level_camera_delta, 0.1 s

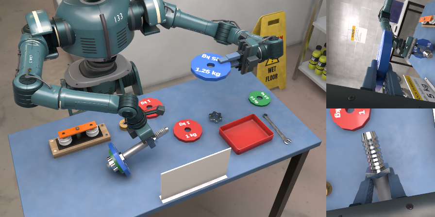R -45 961 838, 29 95 14, 46 -1 -89, 27. L 191 710 953, -91 1 -42, 0 100 2, 14. Base. Camera 1056, 0 69 72, 100 0 0

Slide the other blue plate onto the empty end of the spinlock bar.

R481484492508501483481 L499496500499500502486
